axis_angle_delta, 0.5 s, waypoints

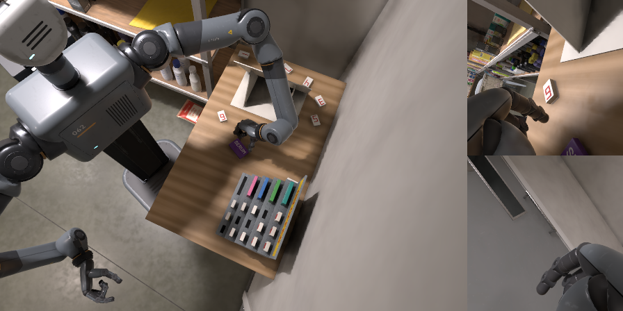R 421 -368 116, 87 44 -21, 47 -87 14, 23, tips 16 19 123, 26 74 125, 6 44 75, -13 40 67. L 348 330 71, -9 -41 -91, 98 -20 -1, 63, tips 16 7 124, 28 -100 125, 6 -44 75, -13 -40 66. Base. Camera 614 0 1145, -21 22 -95, 72 69 0

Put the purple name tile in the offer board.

right position: 0.0 0.0 0.0; gripper: 2.4; thumb: 0.0 0.0 0.0; index: 0.0 0.0 0.0; middle: 0.0 0.0 0.0; ring: 0.0 0.0 0.0
left position: 0.5 -1.8 -5.3; rotation: -0.43 0.44 0.79 9.9; gripper: 6.2; thumb: 0.1 -0.2 0.0; index: 0.0 0.2 0.0; middle: 0.0 0.0 0.0; ring: 0.0 -0.1 -0.1
base: 0.0 0.0 0.0
